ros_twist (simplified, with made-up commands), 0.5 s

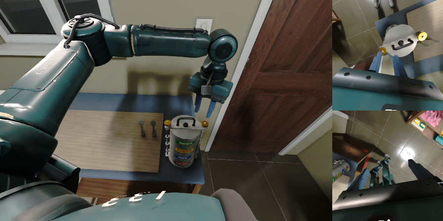R 281 -381 380, 0 1 -100, -48 -88 -1, 110. L 458 45 304, 0 0 -100, 24 97 0, 33. Base. Head 23 43. Camera 106 32 613, 67 29 -68, 39 -92 0

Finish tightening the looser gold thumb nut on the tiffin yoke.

right_twist: {linear: {x: 0.000, y: 0.000, z: 0.000}, angular: {x: 0.00, y: 0.00, z: 0.00}}
right_gripper: {position: 0.110}
left_twist: {linear: {x: 0.011, y: -0.027, z: -0.046}, angular: {x: 0.00, y: -0.01, z: 0.17}}
left_gripper: {position: 0.033}
cmd_vel: {linear: {x: 0.000, y: 0.000}, angular: {z: 0.000}}
head: {pan: 0.00, tilt: 0.00}
